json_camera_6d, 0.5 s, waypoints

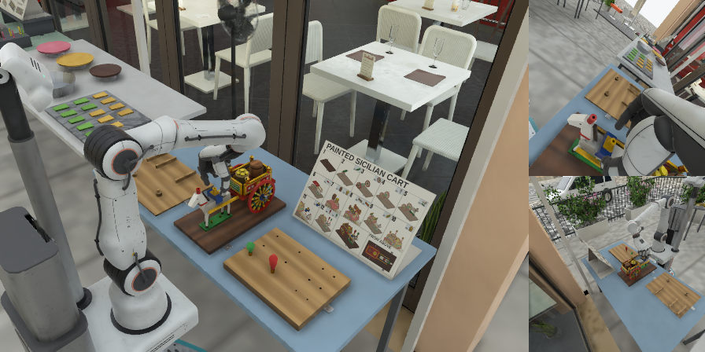R -165 34 1468, -4 82 58, -71 -43 56, 37, tips 21 26 176, 21 107 178, 9 62 105, -14 57 93, -30 56 83. Base. Camera 1048, 3 -81 -59
{"arm": {"position": [-0.165, 0.034, 1.468], "rotation": [-0.701, 0.388, -0.599, -0.712, -0.429, 0.556], "gripper": 0.037, "thumb": [0.021, 0.026, 0.176], "index": [0.021, 0.107, 0.178], "middle": [0.009, 0.062, 0.105], "ring": [-0.014, 0.057, 0.093], "little": [-0.030, 0.056, 0.083]}, "base": [0.000, 0.000, 0.000]}

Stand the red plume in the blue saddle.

{"arm": {"position": [-0.163, -0.001, 1.442], "rotation": [-0.701, 0.385, -0.601, -0.712, -0.428, 0.556], "gripper": 0.038, "thumb": [0.021, 0.026, 0.176], "index": [0.021, 0.107, 0.178], "middle": [0.009, 0.062, 0.105], "ring": [-0.014, 0.058, 0.093], "little": [-0.030, 0.055, 0.085]}, "base": [0.000, 0.000, 0.000]}
